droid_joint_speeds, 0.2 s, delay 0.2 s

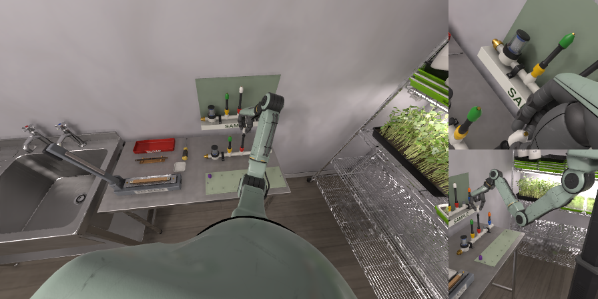R joints -8 40 93 26 -103 -32, 701 184 247, 0 0 -100, 62 79 0, 13, tips 20 41 148, 31 72 150, 8 72 149, -14 51 68. Torso joints 703. Base. Head 25 51. Camera 99 32 818, 57 27 -78, 42 -91 0

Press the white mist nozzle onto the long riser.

[0.00, -0.05, -0.04, -0.01, 0.08, -0.04, 1.00, 0.000, 0.000, 0.000, 0.000, -0.006, -0.001, 0.000, 0.000, 0.000, 0.000, 0.005, -0.007, 0.000, 0.000, 0.000, 0.00, 0.00, 0.00]
